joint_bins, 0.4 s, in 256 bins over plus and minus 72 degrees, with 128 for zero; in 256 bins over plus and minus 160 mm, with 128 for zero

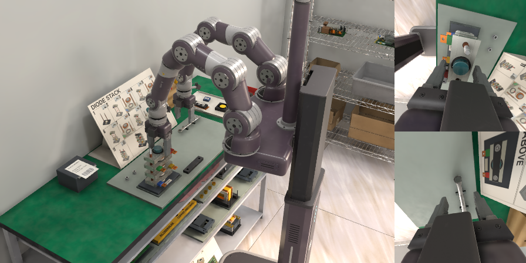R joints 9 50 24 84 1 22 -89, 475 -256 77, 0 0 -100, 98 -19 0, 63. L joints -10 21 39 96 0 25 90, 411 127 172, 0 0 -100, 99 -17 0, 66. Torso joints 836. Base. Camera -354 1568 1324, 32 -77 -55, -92 -39 0

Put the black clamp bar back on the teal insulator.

128 128 128 128 128 128 128 170 128 121 124 131 128 135 128 180 128 128 128 128
